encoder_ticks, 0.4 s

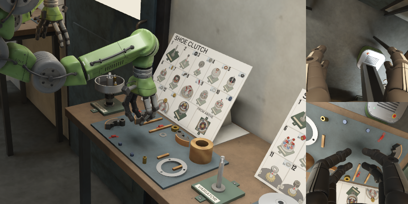R joints 7 -29 77 58 130 135 13, 448 -241 101, -1 0 -100, -33 94 0, 21, tips 18 -19 146, 18 18 146, -18 18 146, -18 -19 147. L joints 34 -11 77 47 60 -148 136, 441 438 168, 0 0 -100, 34 -94 0, 126, tips 18 74 147, 18 -74 147, -18 -74 147, -18 74 147. Torso joints 800. Base. Camera -272 -1279 762, 54 73 -43, 82 -57 5
2126,1717,2925,2707,3524,3584,2201,21,18,-19,146,18,18,146,-18,18,146,-18,-19,147,2430,1926,2921,2580,2731,363,3599,126,18,74,147,18,-74,147,-18,-74,147,-18,74,147,800,0,0,2048

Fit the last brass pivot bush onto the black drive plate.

2300,1708,2865,2722,3589,3484,2087,21,18,-19,146,18,19,146,-18,18,147,-18,-19,147,2430,1926,2921,2580,2730,364,3599,126,18,74,147,18,-74,147,-18,-74,147,-18,74,147,800,0,0,2048
